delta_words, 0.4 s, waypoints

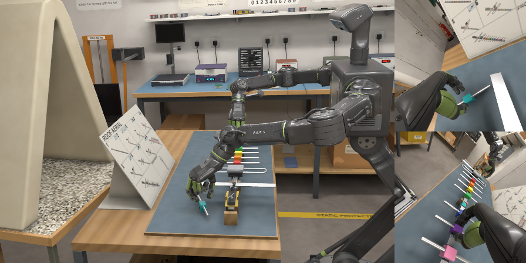R 164 606 1774, -1 100 1, -17 0 -99, 14, tips 15 32 124, 23 61 125, 7 61 125, -10 43 56, -22 42 50. L -17 621 1218, 0 100 1, 97 0 23, 28, tips 15 -25 125, 24 -69 125, 7 -68 125, -10 -41 66, -22 -39 59. Base. Camera 683, -2 31 95, 100 5 0

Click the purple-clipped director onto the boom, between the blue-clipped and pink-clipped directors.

R right 1 down 13 tipaway 0 close 14t503524491i498488496m498488495r500499500l501500500 L right 0t500500500i500500500m500500500r500500499l500500500 B500500500
